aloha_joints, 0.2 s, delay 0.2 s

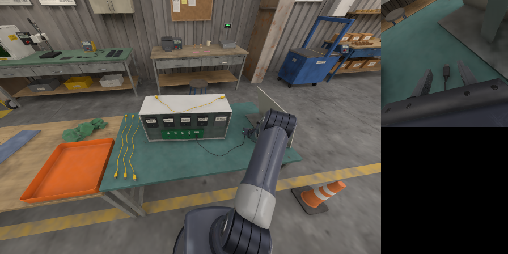R joints 28 69 69 134 16 36, 709 -296 47, 79 -20 -58, -24 -97 0, 55. Torso joints 591. Base. Head 0 45. Camera 23 152 760, 71 0 -70, 0 -100 0
[0.491, 1.204, 1.196, 2.345, 0.280, 0.631, 0.50, 0.591, 0.000, 0.000, 0.000, -0.001, 0.781]

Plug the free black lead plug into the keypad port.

[0.489, 1.225, 1.181, 2.384, 0.288, 0.590, 0.50, 0.591, 0.000, 0.000, 0.000, 0.001, 0.780]
